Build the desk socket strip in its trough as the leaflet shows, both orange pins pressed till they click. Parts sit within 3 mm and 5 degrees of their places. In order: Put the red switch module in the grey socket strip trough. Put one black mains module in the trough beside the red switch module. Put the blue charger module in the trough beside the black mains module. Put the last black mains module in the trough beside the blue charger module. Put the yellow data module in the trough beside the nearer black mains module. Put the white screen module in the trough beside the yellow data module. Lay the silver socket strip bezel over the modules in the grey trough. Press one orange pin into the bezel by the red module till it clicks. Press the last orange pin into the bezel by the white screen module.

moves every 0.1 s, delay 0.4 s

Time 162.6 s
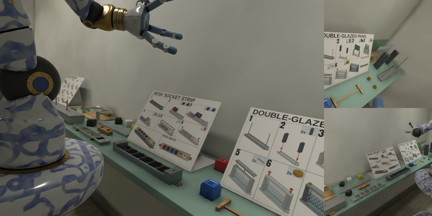C508 R507459402599507488489492401142t500418647i571541647m429541647e412424342

hold
R503503504500499500500t500506500i495497500m505497500
R509508511500498501500t500512500i490494500m510494500
R516514519500496502500t500511500i490494500m510494500
R522519527501494502500t500509499i491495499m509495499
R525524531501493502500t500506500i491495500m509495500
R527526533501492502500t500505500i490495500m510495500
R528528532501491503500t500506500i490494500m510494500
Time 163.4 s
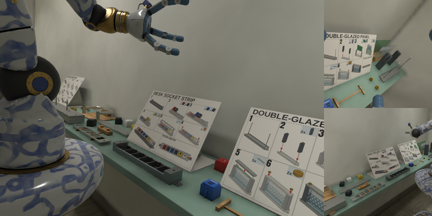C508 R510462406599508490491492401130t500427647i563536647m437536647e414423345

R529529531501490503500t500507500i490494500m510494500
R529532527501490503500t500508500i490494500m510494500
R529536522501489504500t500508500i490494500m510494500
R528539517500487505500t500508500i490494500m510494500
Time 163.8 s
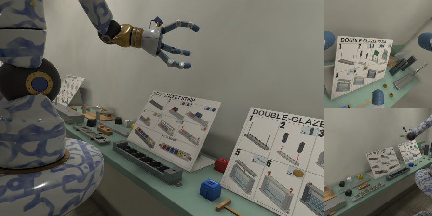C508 R520472419599511500500493400107t500436647i552530647m448530647e425420358

R527541511500486505500t500508500i490494500m510494500
R524544506500486505500t500508500i489494500m511494500
R522547501500486505500t500511500i489494500m511494500
R518549497500485505500t500512500i490494500m510494500
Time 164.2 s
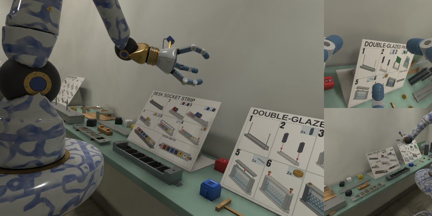C508 R532486431598516514515495401081t500445647i540523647m460523647e438420371

R514550494500485506500t500512500i495497500m505497500
R511550491499485506500t500512500i496498500m504498500
R507549488499485506500t500506499i498499499m502499499
R504546487499485505500t500507498i488493496m512493496
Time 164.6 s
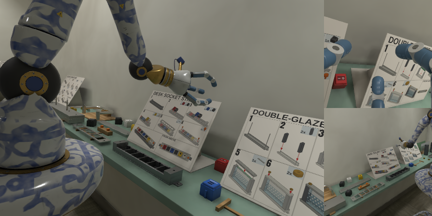C508 R542506434592523532534496406054t500457647i527516647m473516647e452424378

R503541487499487505500t500503500i499499500m501500500
R503535488499489504500t500503501i502501501m498501501
R502529489499491503500t500500501i503502501m497501501
R501524491499492503500t500502500i503502500m497501500
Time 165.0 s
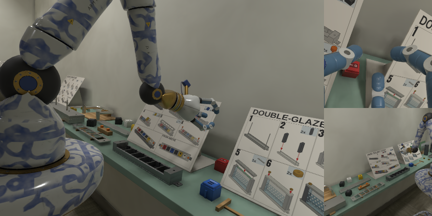C508 R546527431581530550553498415038t500470646i522513646m478513646e469431381

R501521492499493502500
R501519493499494502500
R502518493499495502500
R502517494499495502500
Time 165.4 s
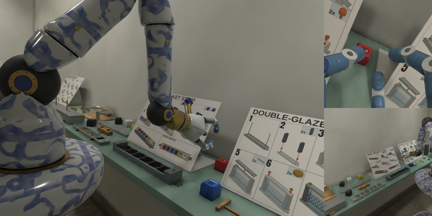C508 R547541426572535560565499424034t500473647i521512646m479512646e484439379

R501515494499495502500
R501511495
hold
hold
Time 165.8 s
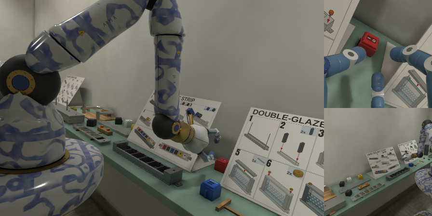C508 R548550424565538566571500429035t500474646i522513646m478512646e491445376

hold
hold
R508502506
R517505512500499500500
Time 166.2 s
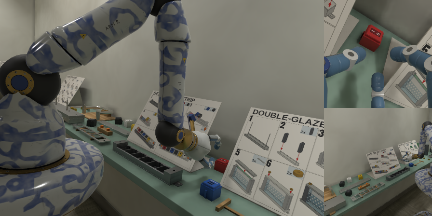C508 R548553422562539568573500432035t500474646i522513646m478513646e494449374

R523508516
R524508516e508513510
R522507517501501500500
R519505517502501500500
R516505515
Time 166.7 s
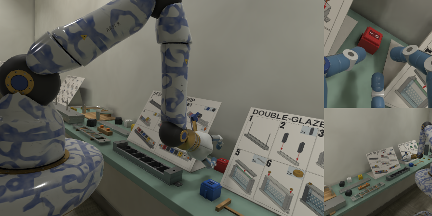C508 R552554425562539568574500433035t500474646i522513646m478513646e496450375

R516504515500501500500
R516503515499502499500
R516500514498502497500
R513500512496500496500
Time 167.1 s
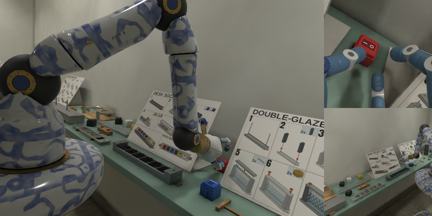C508 R561558432562538568574501432035t500474646i522513646m478513646e499456379

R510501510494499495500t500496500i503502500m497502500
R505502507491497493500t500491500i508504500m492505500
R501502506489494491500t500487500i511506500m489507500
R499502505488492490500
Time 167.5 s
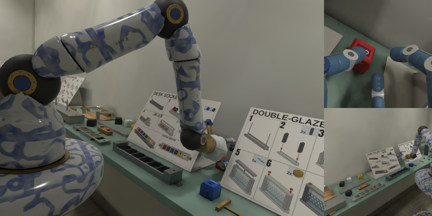C508 R568559439564538567572499431035t500474646i522513646m478513646e500459383

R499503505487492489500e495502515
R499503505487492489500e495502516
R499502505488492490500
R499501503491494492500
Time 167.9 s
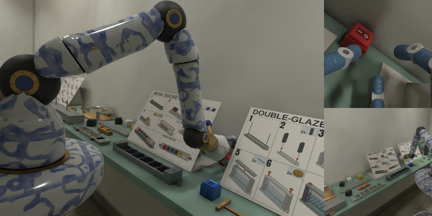C508 R570560442565539566575484436051t500466647i529517646m471517646e500461387

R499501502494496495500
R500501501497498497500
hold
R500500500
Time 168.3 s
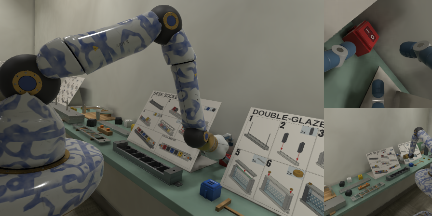C508 R570561444563540567578461450062t500461646i534519646m466520646e498461393

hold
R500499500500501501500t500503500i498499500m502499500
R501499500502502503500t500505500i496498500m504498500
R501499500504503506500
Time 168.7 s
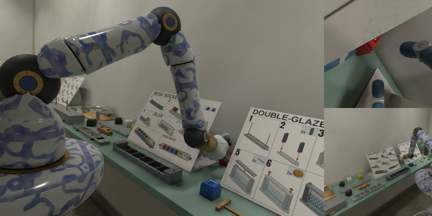C508 R570561445563541567577454456062t500461646i534519646m466520646e497462394

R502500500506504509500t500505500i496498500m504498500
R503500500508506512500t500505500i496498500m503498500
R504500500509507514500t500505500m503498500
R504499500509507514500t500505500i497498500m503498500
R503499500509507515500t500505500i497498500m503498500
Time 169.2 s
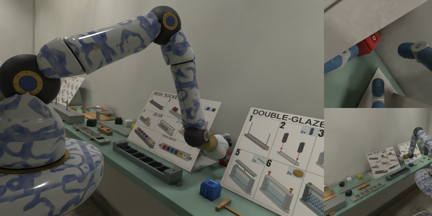C508 R570561445562542566578459452055t500465646i531518646m469518646e497461393

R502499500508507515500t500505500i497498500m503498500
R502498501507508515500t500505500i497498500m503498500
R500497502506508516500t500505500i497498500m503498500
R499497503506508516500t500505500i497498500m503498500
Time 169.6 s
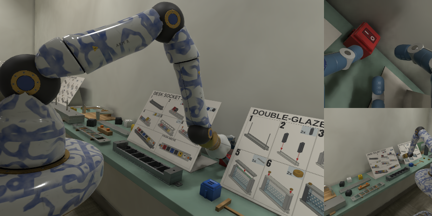C508 R571561445560546565578481441045t500471646i527516646m473516646e499460388

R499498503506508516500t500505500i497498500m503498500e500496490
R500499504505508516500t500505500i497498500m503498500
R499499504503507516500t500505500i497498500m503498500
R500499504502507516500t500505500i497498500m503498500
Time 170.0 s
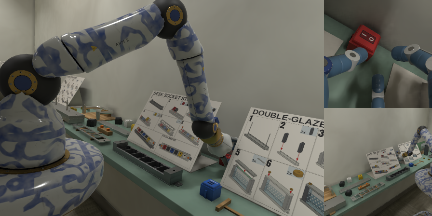C508 R572561446556553564573505432036t500477646i524513646m476514646e500458383

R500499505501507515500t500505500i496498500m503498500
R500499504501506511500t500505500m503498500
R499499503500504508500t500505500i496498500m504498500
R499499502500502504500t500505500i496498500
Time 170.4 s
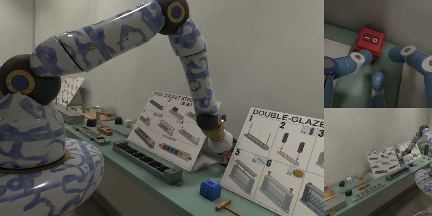C508 R571561447550561561561525425026t500484646i520511646m480512646e500457378

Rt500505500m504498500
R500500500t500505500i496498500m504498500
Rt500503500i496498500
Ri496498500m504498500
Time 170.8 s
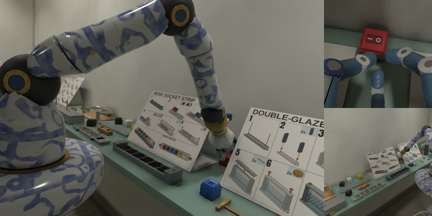C508 R571561449544569557548535420016t500490647i516509646m483509646e503459372

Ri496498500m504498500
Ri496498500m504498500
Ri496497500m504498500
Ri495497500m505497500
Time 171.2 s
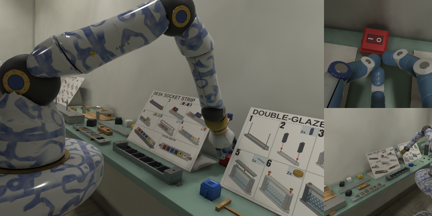C508 R571560449544569557547536420006t500496647i512507646m487507646e503459372

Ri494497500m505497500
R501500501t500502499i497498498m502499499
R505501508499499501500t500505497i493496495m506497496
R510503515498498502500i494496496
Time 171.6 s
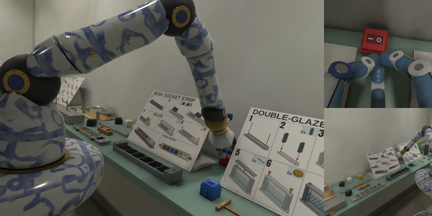C508 R571560449544569557548536420001t500495647i509505648m491505647e503459372

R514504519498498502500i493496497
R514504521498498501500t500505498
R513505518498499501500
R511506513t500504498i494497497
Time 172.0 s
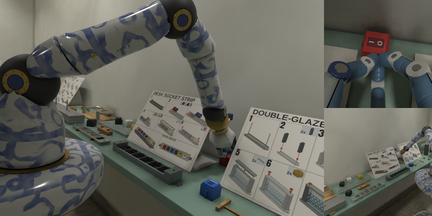C508 R572561451543570557548535420000t500495647i507504647m492504647e504461371

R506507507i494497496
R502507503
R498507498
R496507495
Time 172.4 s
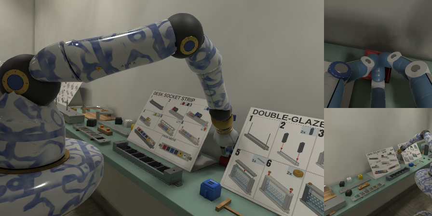C508 R578563459540573555549534420000t500495647i507504648m493505647e509471372

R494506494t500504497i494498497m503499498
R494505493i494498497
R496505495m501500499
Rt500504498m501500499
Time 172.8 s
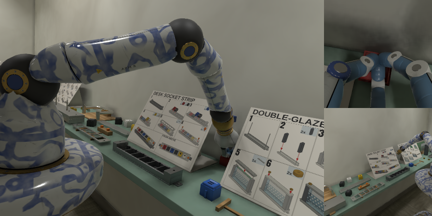C508 R578564460540573555549534420000t500494647i508504647m495503646e510473373

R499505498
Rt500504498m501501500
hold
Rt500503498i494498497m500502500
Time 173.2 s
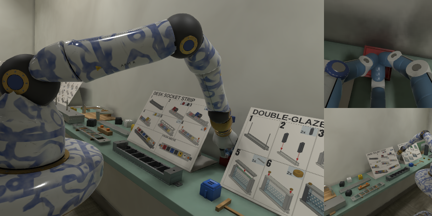C508 R577565458540573556549534420000t500493647i508504647m496503645e509471373

R500502499499499501500
R500498499
R501496499499500501500t500503498
R500493500499500501500i495498497
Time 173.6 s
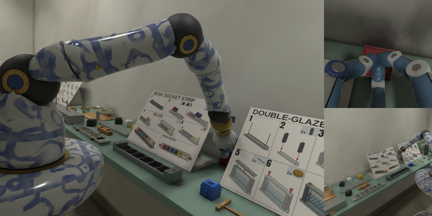C508 R577565458540573556549534420000t500492647i508503647m496503644e509471373

R500492500498500502500
R501492499499501502500t500502499m502500499
R501495497499503503500t500492501i503502500m495504501e500500497
R500498494498505505500t500477502i518511501m481512502
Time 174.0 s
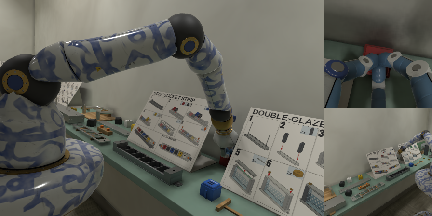C508 R577563458539574555549534419000t500493646i507504647m493505645e509471371

R499501492497505506500t500469501i526516501m473516502
R497503492496504507500t500473499i524514500m477513500
R495505493496502506500t500485498m486507499
R494505494496501505500t500495499m494502499
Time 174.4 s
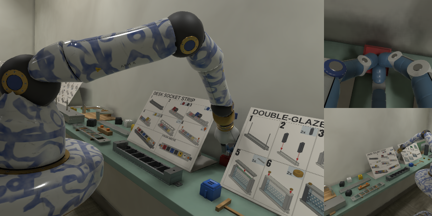C508 R577561457538577552545534417006t500489646i508505646m491507646e509471370

R493506494495500505500m498500500
R493506495495499504500t500501501
R493506495495499504500
R494505496496499503500t500501500
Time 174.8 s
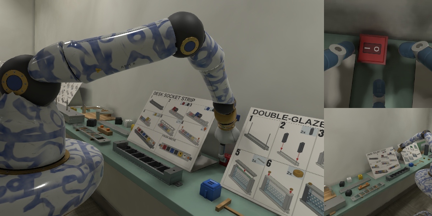C508 R576563453533583546538533414064t500458646i534520647m466521647e509471370

Rt500501500i499500500m501499500
R499500499499500501500
Rt500501500i499499500
R500500500
